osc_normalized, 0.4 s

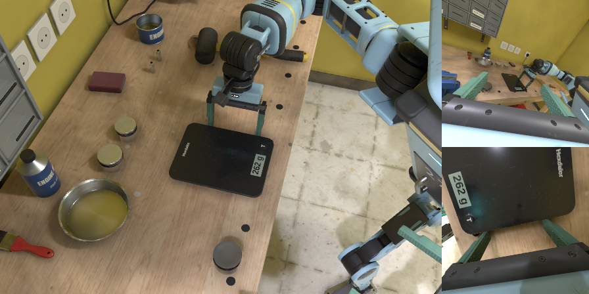R 352 -450 902, 14 15 -98, 72 -70 -1, 110. L 391 35 1134, 27 -96 -7, -94 -28 21, 110. Camera 704 127 1741, -28 -52 -81, -88 48 -1

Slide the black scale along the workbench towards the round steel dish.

[0.225, 0.272, -0.001, 0.000, 0.000, 0.000, -1.00, 0.000, 0.000, 0.000, 0.000, 0.000, 0.000, -1.00]
